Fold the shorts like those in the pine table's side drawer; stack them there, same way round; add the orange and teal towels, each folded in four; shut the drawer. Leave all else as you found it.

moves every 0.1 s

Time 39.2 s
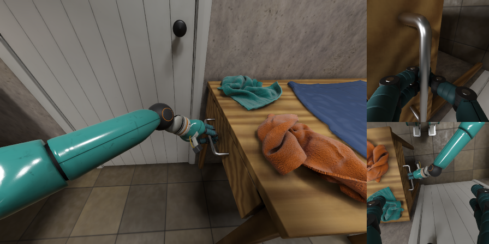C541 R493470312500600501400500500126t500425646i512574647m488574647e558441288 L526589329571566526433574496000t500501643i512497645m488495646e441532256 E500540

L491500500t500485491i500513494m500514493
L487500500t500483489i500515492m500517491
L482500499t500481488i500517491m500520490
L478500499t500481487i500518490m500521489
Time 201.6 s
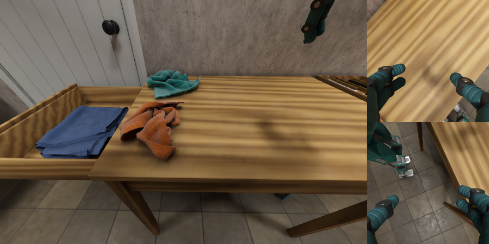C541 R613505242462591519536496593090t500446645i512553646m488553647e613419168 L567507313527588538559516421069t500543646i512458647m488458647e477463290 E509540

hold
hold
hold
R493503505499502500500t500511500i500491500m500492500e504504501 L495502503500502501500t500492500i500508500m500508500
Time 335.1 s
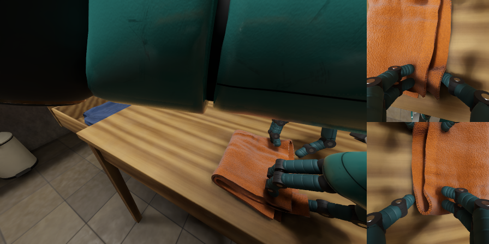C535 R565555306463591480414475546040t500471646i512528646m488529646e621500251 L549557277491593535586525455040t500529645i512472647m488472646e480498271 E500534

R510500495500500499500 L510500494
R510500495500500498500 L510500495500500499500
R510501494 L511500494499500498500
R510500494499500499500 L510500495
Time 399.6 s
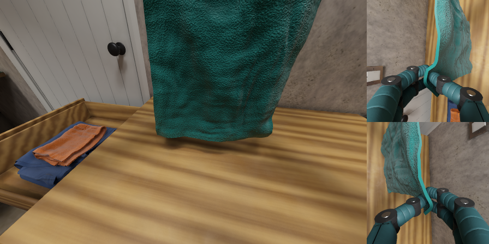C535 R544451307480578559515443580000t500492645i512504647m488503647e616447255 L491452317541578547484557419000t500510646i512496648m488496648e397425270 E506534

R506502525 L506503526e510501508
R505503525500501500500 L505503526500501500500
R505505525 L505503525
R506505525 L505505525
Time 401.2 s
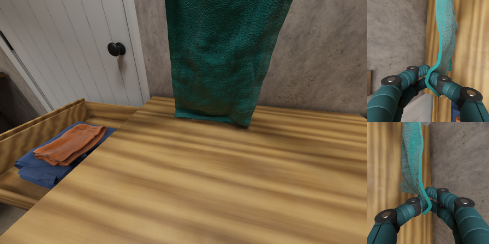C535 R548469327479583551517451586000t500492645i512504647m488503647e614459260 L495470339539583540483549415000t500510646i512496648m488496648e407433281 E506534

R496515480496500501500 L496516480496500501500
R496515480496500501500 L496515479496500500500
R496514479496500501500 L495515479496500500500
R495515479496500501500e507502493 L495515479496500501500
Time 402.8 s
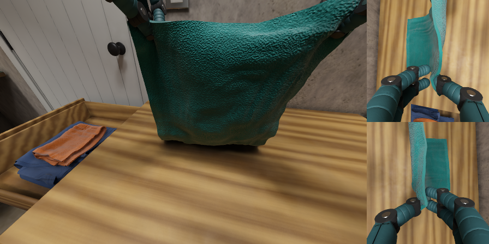C535 R541497292474592530519475595000t500492645i512504647m488503647e623468250 L488497303535592518481525405000t500510646i512496647m488496647e395439276 E506534

R496517481495500501500 L496517482495500501500
R496517482495500501500 L496518481495500501500
R496517482495500501500 L496518481495500501500
R496517481495500501500 L496517481495500501500
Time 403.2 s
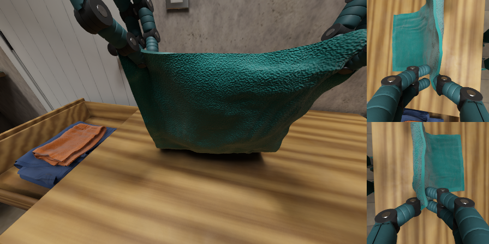C535 R540504284473593523520482596000t500492645i512504647m488503647e624471249 L486505295534593511481518404000t500510646i512496647m488496647e393442276 E506534

R496517481495499501500 L496517481495500502500
R496517482495500501500 L496517482495500501500e499503500
R497514485496500501500 L497514485496501501500
R498509489497500501500 L498510489
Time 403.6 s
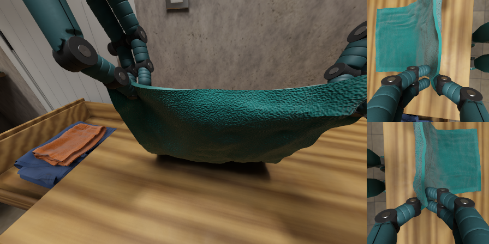C535 R538511276472594517520489597000t500492645i512504647m488503647e625474247 L485512287533594505480512403000t500510646i512496647m488497647e392444276 E506534

R499505495 L499505494499500500500
L499502498499500500500
R500500500
L500500501
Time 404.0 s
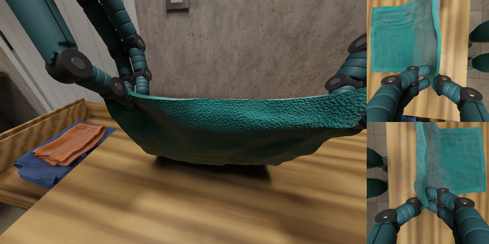C535 R538512275471595516520490598000t500492645i512504647m488503647e625475247 L484513286532595503480510403000t500510646i512496647m488497647e392445276 E506534

hold
hold
hold
hold
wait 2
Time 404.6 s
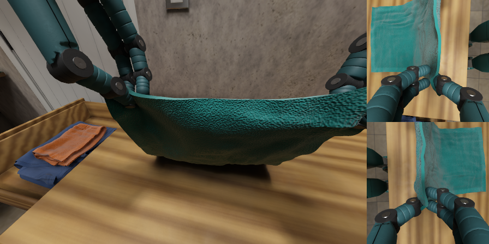C535 R538512275471595516520490598000t500492645i512504647m488503647e625475247 L484513286532595503480510403000t500510646i512496647m488497647e392445276 E506534

R501501505 L501500505
R502502511499500500500 L502502511499500500500
R504503517 L504503517
R505504522498500500500 L505504521498500501500
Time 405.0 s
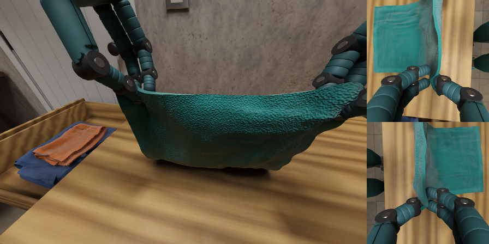C535 R539513281471595514519491598000t500492645i512504647m488503647e625476247 L486514291532595502480509402000t500510646i512496647m488497647e394446277 E506534

R505505524498500500500 L505505524498500501500
R505506524498500501500 L505506524498500500500
R505506524 L505506523498500500500
R505507523499500500500 L505506523
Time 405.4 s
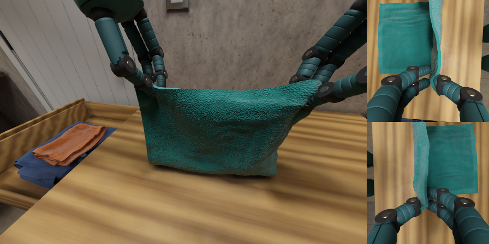C535 R541516291470595512519494598000t500492645i512504647m488503647e623478249 L488516302532595499480506402000t500510646i512496647m488497647e398449281 E506534

R505508522498500500500 L505507523499500501500
R505509522 L505509522498500501500
R504511521498500500500 L505511521498500500500e512506508
R504513519498501501500 L504513520498500500500
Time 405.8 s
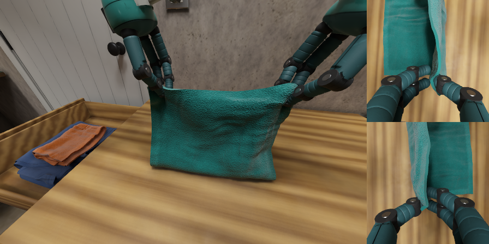C535 R543520300470595508519498598000t500492645i512504647m488503647e620481252 L490521311531595496480503402000t500510646i512496647m488497647e403452285 E506534

R504515518498501501500 L503515518498500501500
R504516517498500500500 L504516517498500501500
R503517517497500500500 L504518517498499500500
R504518517497500501500 L503518517497499500500
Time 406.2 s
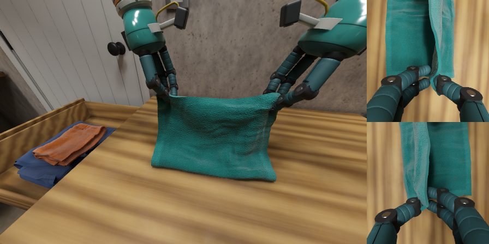C535 R544527308469595504520502598000t500492645i512504647m488503647e618484255 L491528318530595493480499402000t500510646i512496647m488497647e408457288 E506534

R503518517498500501500 L503518517497500501500
R504518517498500500500 L504517517498500501500
R503518516497500500500 L504518517498500500500
R503518516497500501500 L503518516497500500500
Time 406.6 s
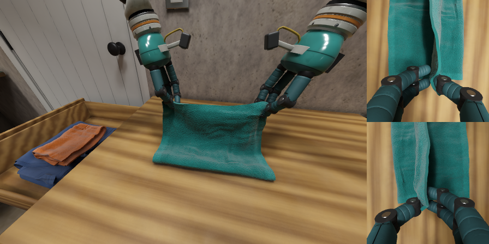C535 R546535315469595500519506598000t500492645i512504647m488503647e614488258 L492536326530595489480494402000t500510646i512496647m488497647e414463291 E506534

R503518517498500501500 L503518516497500501500
R504518517498500501500 L504517517498500501500
R504518516498501500500 L504518517498500501500
R503518516497501500500 L504518517498500500500
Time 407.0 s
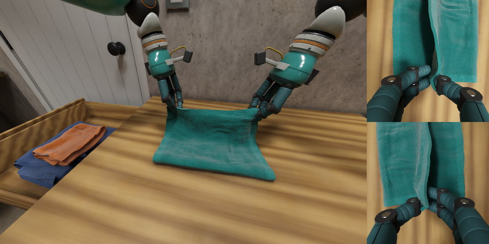C535 R547543322468595497520510598000t500492645i512504647m488503647e609491261 L494544333528595485480490402000t500510646i512496647m488497647e422470293 E506534

R503518517497500500500 L504518517498500500500
R504517516498500501500 L504517517498500501500
R503514513499500501500 L503514513498500501500
R502510509499500500500 L502510509
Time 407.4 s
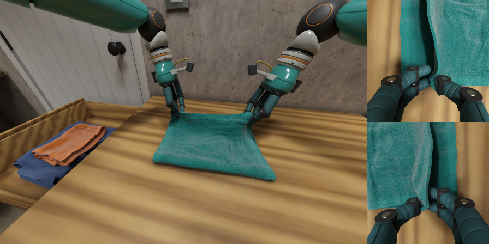C535 R548549327467594494519513597000t500492645i512504647m488503647e603494264 L495550338528594482480487403000t500510646i512496647m488497647e432476294 E506534

R501505505 L501505505
L500502501500500500500
L500500500
hold
hold
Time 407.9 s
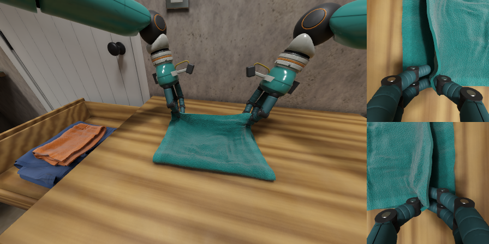C535 R549550329467594493519514597000t500492645i512504647m488503647e602494265 L495551340528594481480486403000t500510646i512496647m488497647e434478294 E506534

hold
R500503503 L500503503
R501506506 L501506506
R501507507 L502508507
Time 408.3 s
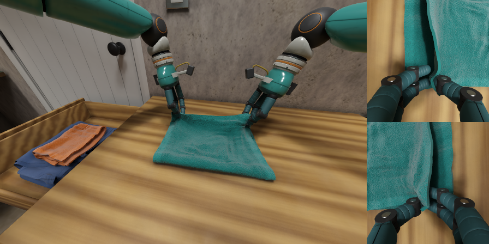C535 R549552330467594493520514597000t500492645i512504647m488503647e601494266 L496553341528594481480486403000t500510646i512496647m488497647e436479294 E506534

R501507507 L501507508
R501507507 L501507507
R501507507 L501508507
R501507507 L501508507
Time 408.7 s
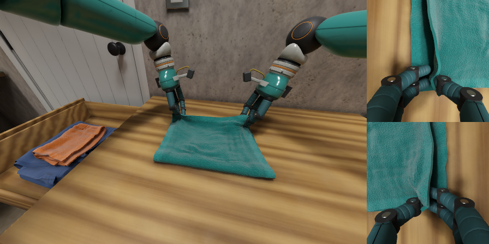C535 R549555333467594493519514597000t500492645i512504647m488503647e598495268 L496556344528594481480486403000t500510646i512496647m488497647e442481294 E506534

R501507507 L501507507
hold
R500501501 L500501501
R500500500
hold
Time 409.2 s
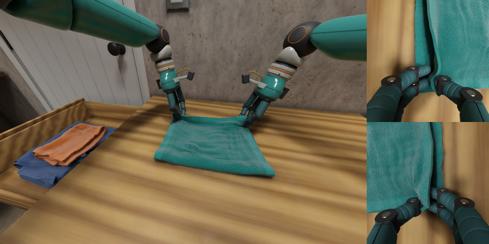C535 R550557335467594494519513597000t500492645i512504647m488503647e596496268 L496557346528594481480487403000t500510646i512496647m488497647e446483293 E506534

Rt500526484 L500501501t500472483m500522487
R500500501t500517490i500488492m500488492 Lt500481489i500513492m500513492
R500499502501500500500t500498498i500505498m500506498 L501499502t500499497i500495498m500494498
R500499503t500485501i500517500m500518500 L501498502501500500500t500512499i500483499m500482499
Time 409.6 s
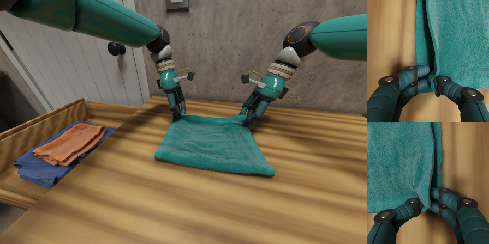C535 R550556335467594494519513597000t500491644i512507646m488507646e596496269 L496557346528594481480487403000t500510644i512493646m488494646e447483293 E506534

R501499502501500500500t500482501i500519500m500519500 L501498502502500500500t500515501i500481500m500480500
R501499502501500500500m500515501 L499499502t500514502m500484501
R501499502502500500500t500494500i500507500m500506500 L500499502501500499500t500506501i500493501m500493501
R500499502t500499500i500502500 L501499502502500499500t500501500i500498500
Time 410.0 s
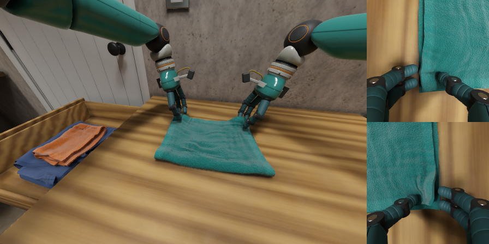C535 R550556336467594496519511598031t500475645i512523646m488523646e596495268 L496557347528594484480489403031t500525646i512477647m488476647e446483293 E506534

R500499502501500499500 L501500503
R500499502501500499500 L500500502501500500500m500501500
R500499502502500500500 L500499502501500500500
R501500501501500500500
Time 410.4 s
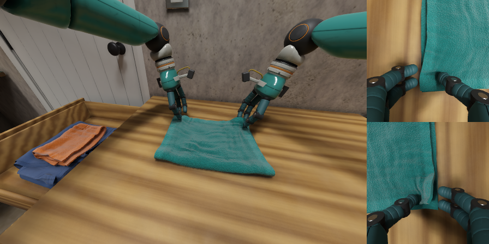C535 R550556337468595498520509598031t500476645i512523646m488523646e596495268 L497557348529595485480491402030t500524646i512477647m488477647e445482293 E506534

hold
hold
hold
R500491501501500500500t500491500i500509500m500509500 L501491500501500500500t500508500i500492500m500492500
R499482501503499499500t500490500m500510500 L501483499503500499500t500510500i500490500m500490500e484485503
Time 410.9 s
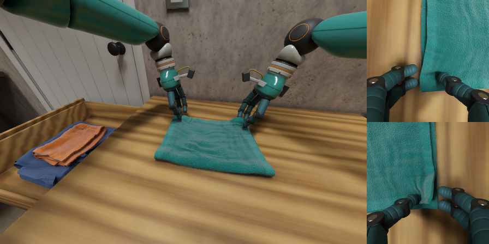C535 R550555337468595498519509598034t500474645i512525646m488525646e597495268 L497555348528595486480491402033t500526646i512475647m488476647e444482293 E506534

R499479502503495499500i500508500 L503480496503496499500i500492500e477480503
R498483502502491498500 L506483490502491500500
R497491503501487498500 L509491485501487500500
R496493504502485498500 L511493484501484499500
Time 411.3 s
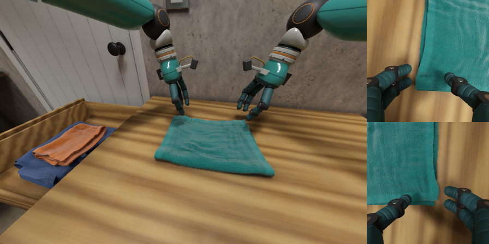C535 R549547338470596498507504600050t500466645i512533646m488533646e596491270 L499548345530595493492495400050t500534646i512467647m488467647e434474294 E506534

R496497503501484497500 L511497482500483499500
R496498503501483497500 L512497481499483499500
R496498503501483497500 L512497481500483499500
R496497503501483497500 L512498481500483500500
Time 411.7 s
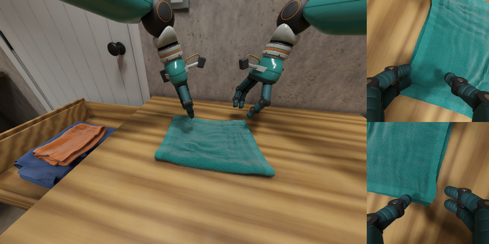C535 R548546339475597493483503598050t500466645i512533646m488533646e590489274 L504547337532595501517496402050t500534646i512467647m488467647e428470294 E506534

R496497503501483497500 L512498480500484500500
R496498503501484497500 L512497481500483499500e501485500
R496498502501484497500 L512497482500483499500e504484500
R495497503501483497500 L512497482500483499500e506486500
